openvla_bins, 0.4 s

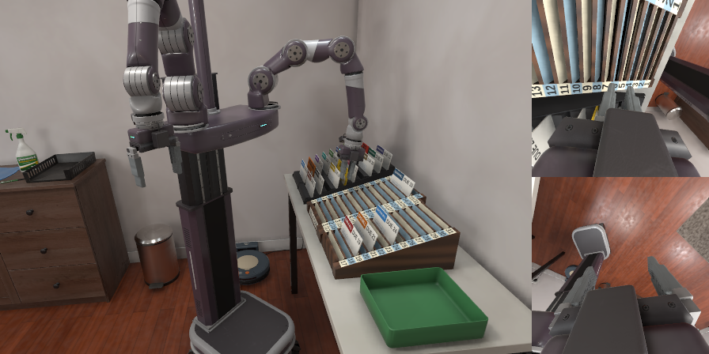R -265 -6 803, 5 93 37, -64 31 -70, 94. L 327 -5 1322, -13 93 34, -99 -10 -11, 20. Base. Camera 671, -5 -93 -37

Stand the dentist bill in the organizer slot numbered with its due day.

128 128 128 128 128 128 255 127 99 199 128 128 128 54 128 128 128
